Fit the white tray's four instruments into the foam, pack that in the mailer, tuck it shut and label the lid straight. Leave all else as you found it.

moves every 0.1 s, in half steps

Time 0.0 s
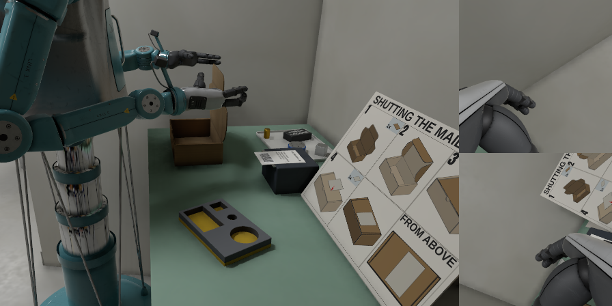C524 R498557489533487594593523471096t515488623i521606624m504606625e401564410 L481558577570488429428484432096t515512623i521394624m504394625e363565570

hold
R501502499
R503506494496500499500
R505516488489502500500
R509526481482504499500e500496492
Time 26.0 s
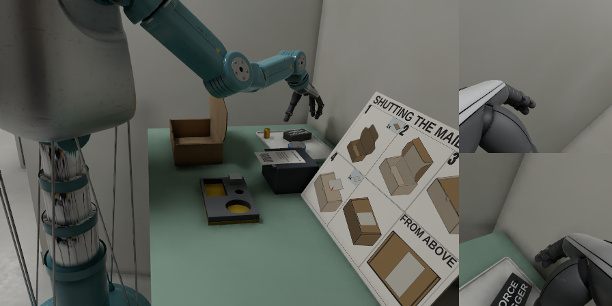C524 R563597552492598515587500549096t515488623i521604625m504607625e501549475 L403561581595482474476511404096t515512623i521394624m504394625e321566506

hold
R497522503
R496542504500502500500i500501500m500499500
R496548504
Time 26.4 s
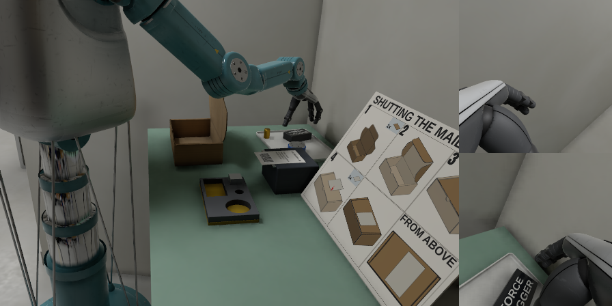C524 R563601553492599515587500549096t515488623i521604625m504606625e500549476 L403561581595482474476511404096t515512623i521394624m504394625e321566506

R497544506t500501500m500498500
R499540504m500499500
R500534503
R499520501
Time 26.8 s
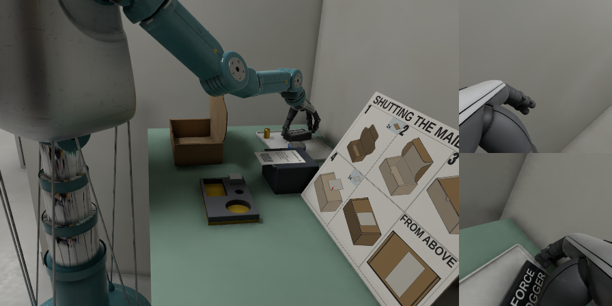C524 R562610554491598515587500549096t515489623i521605624m504605625e499549480 L403561581595482474476511404096t515512623i521394624m504394625e321566506

R499508501
hold
Rt500507501i500495501m500497500
Rt500510501i500489501m500492500
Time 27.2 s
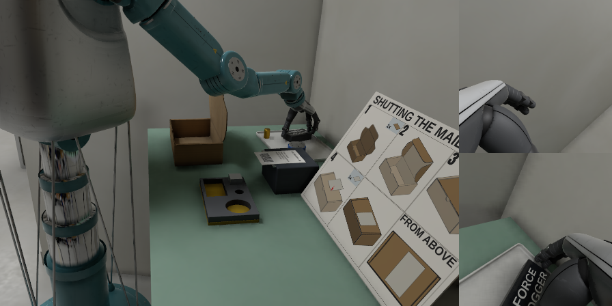C524 R562611554492598515587500549095t515493624i521601625m504603625e499549480 L403561581595482474476511404096t515512623i521394624m504394625e321566506

Ri500487501m500488500
Rt500506500i500496500m500489500
Rt500501500i500502500m500495500
Rt500506501i500498500m500499500
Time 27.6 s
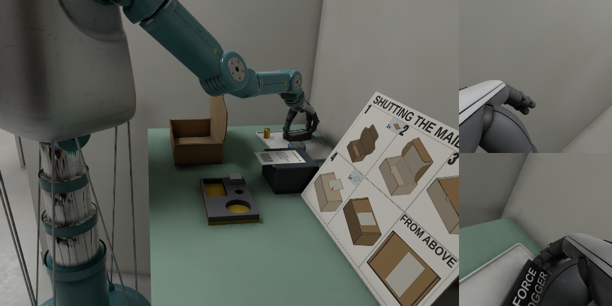C524 R562611554492598515587500549082t515498624i521595626m504595625e499549480 L403561581595482474476511404096t515512623i521394624m504394625e321566506

Rt500516501i500491501m500496500
Rt500526501i499485501m500493500
Rt501528500i499484501m500491500
Ri499483501
Rt501525499
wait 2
R500474497
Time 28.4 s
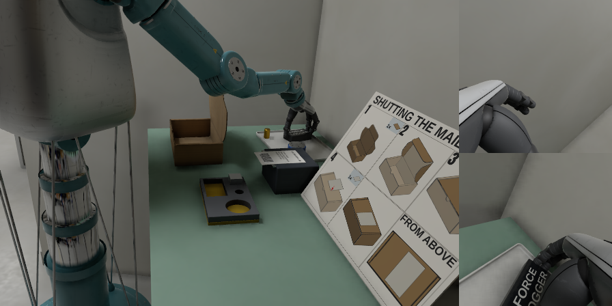C524 R562610554492599515587500549079t515500624i521594626m504595625e499549480 L403561581595482474476511404096t515512623i521394624m504394625e321566506

R497450492500496500500
R485438472500488500500
R469444449497480500500
R455454428496470502500
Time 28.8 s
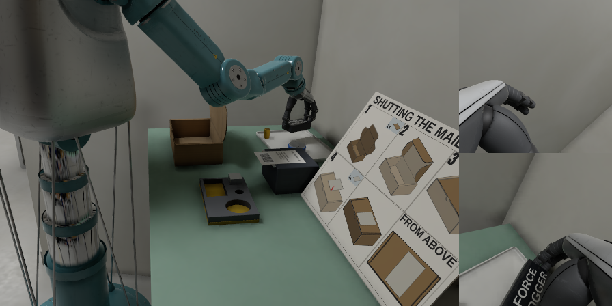C524 R558598546491599513582500557079t515500624i521594626m504595625e500552469 L403561581595482474476511404096t515512623i521394624m504394625e321566506

R448464415496462502500
R443470409497460503500
R443470406496458504500
R444472407497456506500
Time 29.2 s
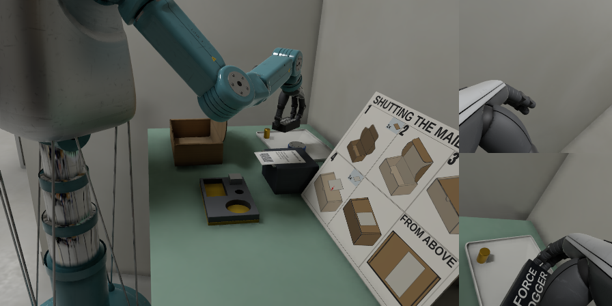C524 R546592527487599507562503579079t515500624i521594626m504595625e501552445 L403561581595482474476511404096t515512623i521394624m504394625e321566506

R446474406497454506500
R447476404497454506500
R447478404497454509500
R449480406497454509500
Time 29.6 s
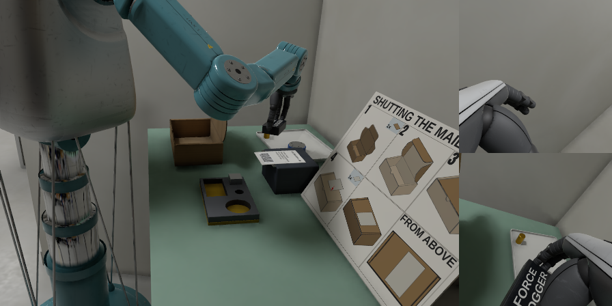C524 R534587506482598500532506594079t515500624i521594626m504595625e500543424 L403561581595482474476512404096t515512623i521394624m504394625e321566506

R449480406499454510500
R447486404499456510500e468476437
R443492403500460508500
R439500404500464508500
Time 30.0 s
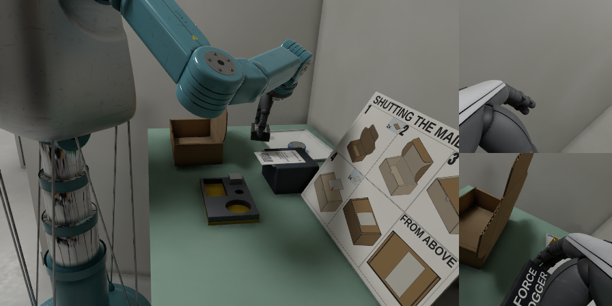C524 R522584486478597494502506600079t515500624i521594626m504595625e494538410 L403561581595482474476511404096t515512623i521394624m504394625e321566506

R436508407500470508500
R433518413499478507500
R431526416500484506500t500525500m500490500
R429534418499488504500
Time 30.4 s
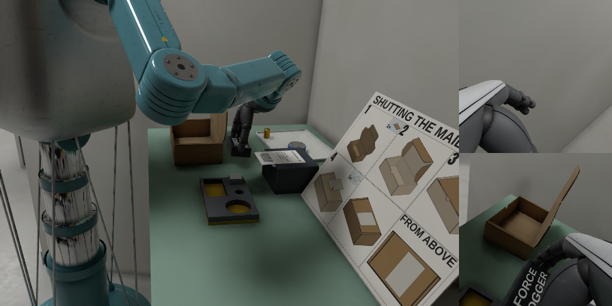C524 R508588468475597491486505599079t515500624i521594626m504595625e479538399 L403561581595482474476511404096t515512623i521394624m504394625e322566506

R432538423500492503500
R444542440500494503500
R459548456
R477552475499498501500
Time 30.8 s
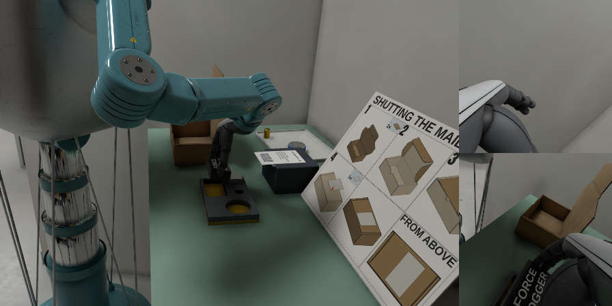C524 R497598456474596490483505598079t514500624i521594626m504594626e464538393 L403561581595482474476511404096t515512623i521394624m504394625e321566506

R490548490
R497528497
R501510499
hold
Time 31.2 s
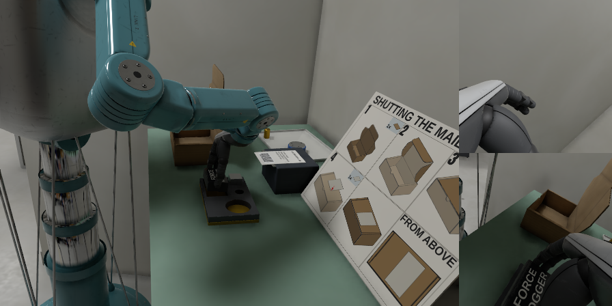C524 R496603455474596490482505598079t514500624i521594626m504594626e463539394 L403561581595482474476511404096t515512623i521394624m504394625e321566506

hold
hold
R501502501499500504500
R503508503498500514500
R504512501495502520500
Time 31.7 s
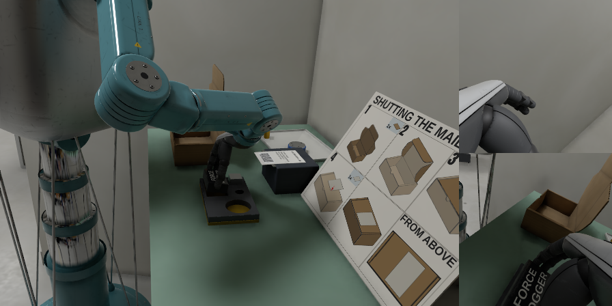C524 R496604455468594489482505598079t514500624i521594626m504594626e465540395 L403561581595482474476511404096t515512623i521394624m504394625e321566506

R504510501496502516500
R503506500
R503504503
R504502507
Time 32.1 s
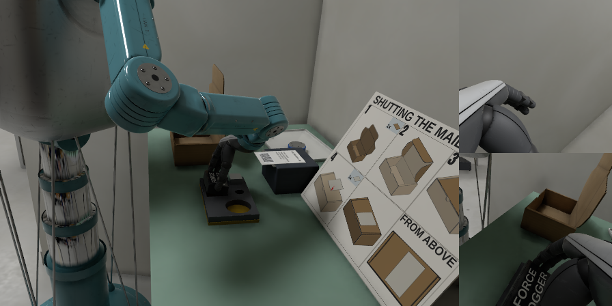C524 R497606456463592488482506598079t515500624i521594626m504594626e468541397 L403561581595482474476511404096t515512623i521394624m504394625e322566506

R507502510
R504502507501500499500
R501504501505500494500
R499506499510500490500
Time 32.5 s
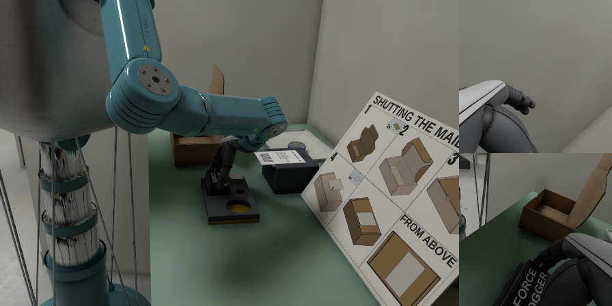C524 R497606457466593490483504598079t515500624i521594626m504594626e468542397 L403561581595482474476511404096t515512623i521394624m504394625e322566506

R497508497509500487500
R497510497508500488500
R497512497
R499510499
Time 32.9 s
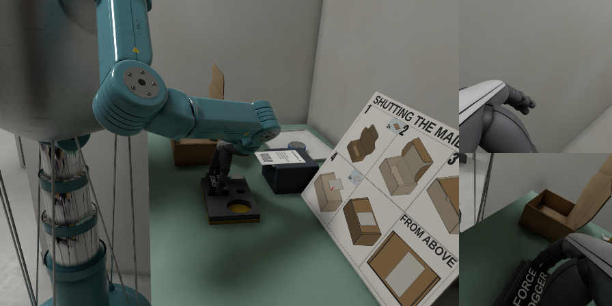C524 R497608457472596495483500599079t515500624i521594626m504594626e463542396 L403561581595482474476511404096t515512623i521394624m504394625e322566506

R499508499
hold
hold
R500500500499500501500
hold
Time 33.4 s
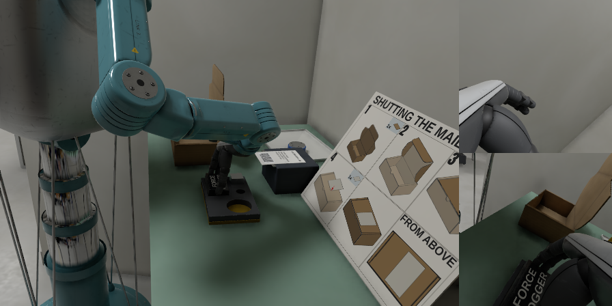C524 R497608457472596496483499599079t515500624i521593626m504594625e463543396 L403561581595482474476511404096t515512623i521394624m504394625e322566506

hold
hold
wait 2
R497502500498500493500
R496504499501500487500
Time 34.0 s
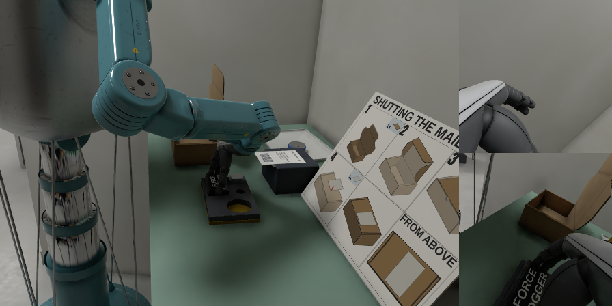C524 R497608457473596495483500599079t515499624i521593626m504594625e462542396 L403561581595482474476511404096t515512623i521394624m504394625e322566506

R493504499502500483500
R493506499501500484500t500520501i500488501m500494500
Rt500507500i500496500m500498500
R497504497500498497500t500499500i500501500m500501500
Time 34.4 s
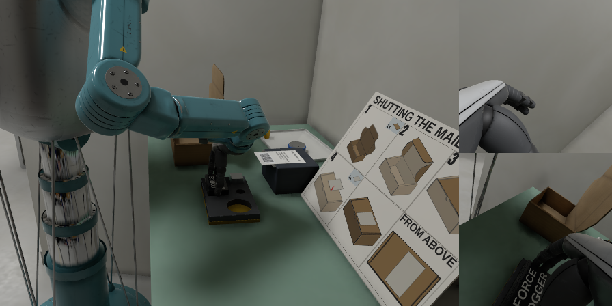C524 R496609457483599497483500599080t515499624i521594626m504594625e457542395 L403561581595482474476511404096t515512623i521394624m504394625e322566506

R499504499t500499500i500501500m500502500
Rt500499500i500502500m500502500
Rt500499500i500502500m500503500
Rt500496500i500505500m500507500
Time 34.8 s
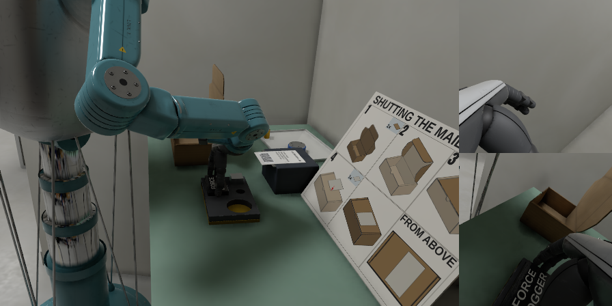C524 R496609456484599498482500598085t515496624i521596626m504595625e457542395 L403561581595482474476511404096t515512623i521394624m504394625e322566506

Rt500495500m501508501
Rt500497500i500503500m501509501
Rm500502500
R500496500m500499500
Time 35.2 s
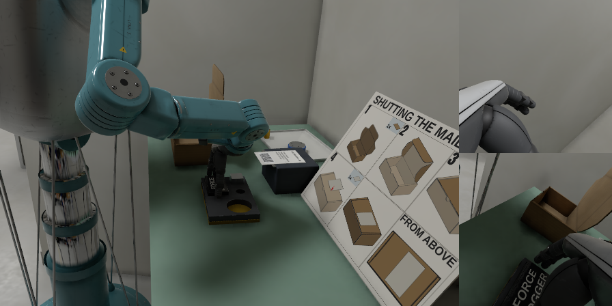C524 R496609456483599497482500598096t515492624i521601626m504604626e457542395 L403561581595482474476511404096t515512623i521394624m504394625e321566506

R501474501
R507452504m500498500
R525442515499502499500
R542442528500502497500t500501501i500499500
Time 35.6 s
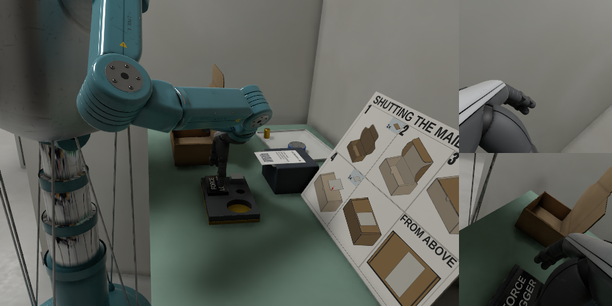C524 R498601458484599497483501599094t515492624i521601626m504601626e459540393 L403561581595482474476511404096t515512623i521394624m504394625e321566506

R560446545500504494500t501505501
R573452557501504493500t501502500m500498500
R577462567501504490500t500503501i500499500m500499500
R573470574501504490500t500508502i500495501m500497500
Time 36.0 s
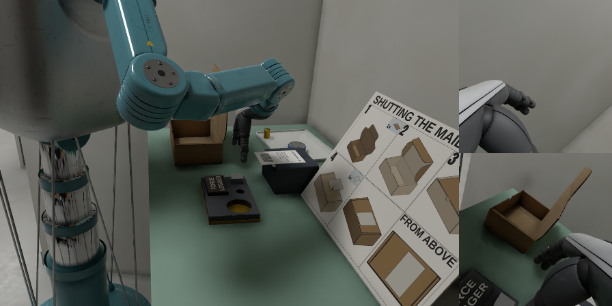C524 R513591469489599497485501599090t515495625i521600626m504600625e474540398 L403561581595482474476511404096t515512623i521394624m504394625e322566506

R568478583501506490500t499500500i500499500m500500499
R562484588501506487500t500502500i500497500m500498500
R556492593501506487500t500494498i500501499
R550500596502506489500t500498499i500502499
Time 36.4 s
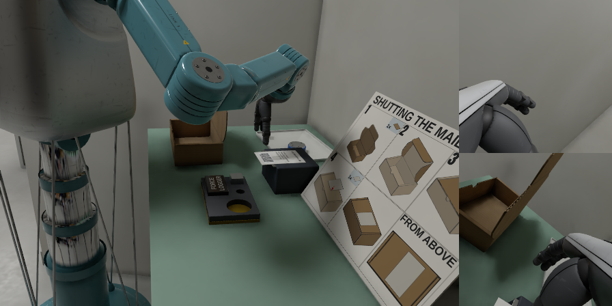C524 R527587487496600497489502599085t515498625i521596626m504598625e491540409 L403561581595482474476511404096t515512623i521394624m504394625e322566506

R550506596502506489500t500504500i500498500m500496500
R553510596504504487500t500501500i500499500m500499500
R556516593504504487500t500502500i500497500m500499500
R558524590502506489500t500507501i500495501m500498500
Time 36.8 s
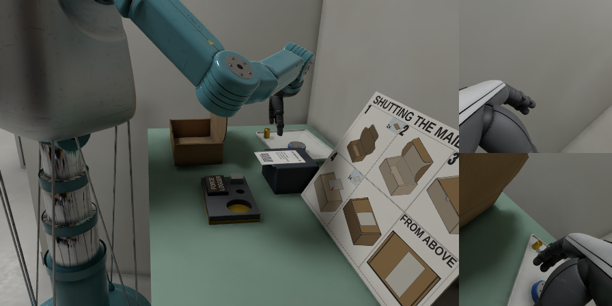C524 R539589507504600498493502600083t515498625i521596626m504596625e502542425 L403561581595482474476511404096t515512623i521394624m504394625e322566506

R561532584501504490500t500499500i501500500m500499500
R564536578503504491500t500503500i500498500m500498500
R559538566503502491500t500496499i500502499m500501500
R548534551501502493500t500502500i500499500m500499500
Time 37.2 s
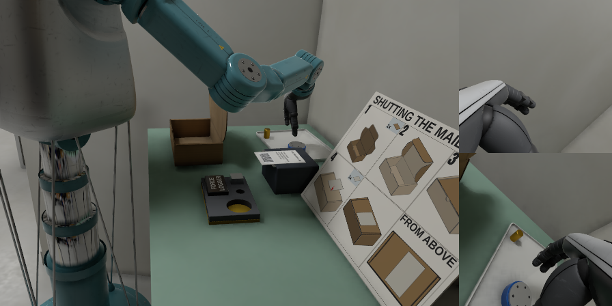C524 R551595522509600499497502600078t515501625i521593626m504594625e506546445 L403561581595482474476511404096t515512623i521394624m504394625e322566506

R528522529t500497499i500502500m500501500
hold
hold
hold
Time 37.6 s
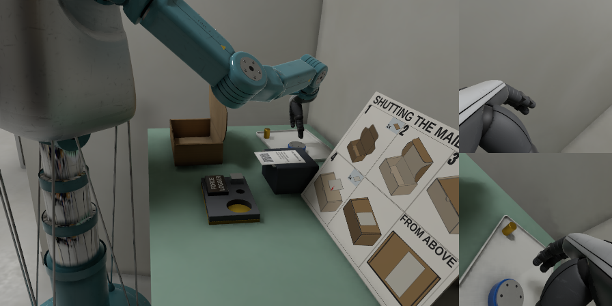C524 R556598527512599499497502600082t515498624i521595626m504595625e507546450 L403561581595482474476511404096t515512623i521394624m504394625e322566506

hold
hold
R500520500
R501540501t500502500i500498500m500498500
